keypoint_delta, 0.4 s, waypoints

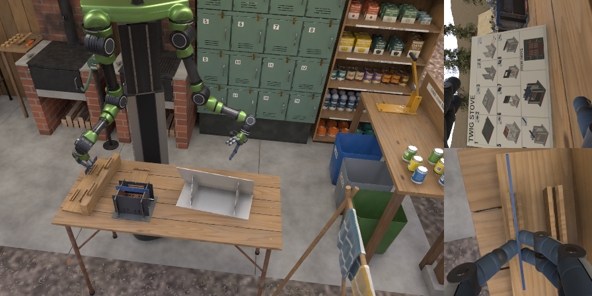R -744 1492 1590, 12 97 22, 97 -8 -21, 0, tips 0 -7 145, 12 8 147, -12 8 146. L 110 1406 1678, -60 24 -76, 15 97 19, 126, tips 0 75 145, 12 -74 147, -12 -74 147. Base. Camera 1565, 3 64 77, 100 -4 0

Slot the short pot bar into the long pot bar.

R501490498500502493500502492t500514493i500488494m500487495 L500500500 B500500500
